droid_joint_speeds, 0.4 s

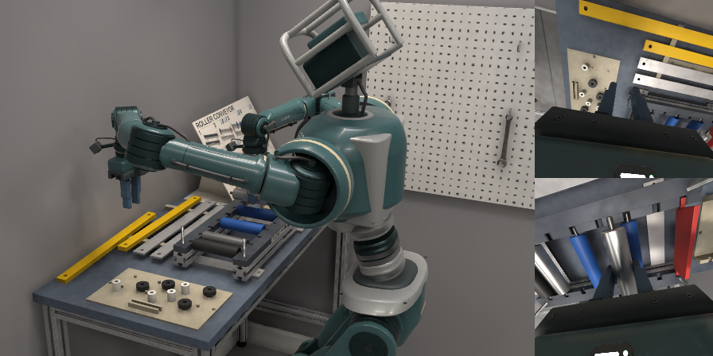R joints 90 53 -92 129 -91 89 77, 342 -178 920, 0 -1 -100, -1 -100 1, 31. L joints 106 25 -106 77 -74 85 49, 538 127 986, 0 1 -100, -1 -100 -1, 26. Torso joints 364. Base. Camera -354 1345 1586, 37 -86 -34, -92 -40 1

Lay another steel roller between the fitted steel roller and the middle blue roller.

[-0.08, -0.68, 0.01, -0.24, -0.07, 0.00, 0.44, 1.00, 0.00, 0.00, 0.00, 0.00, 0.00, 0.00, 0.00, 0.76, 0.000, 0.000, 0.000, 0.000]
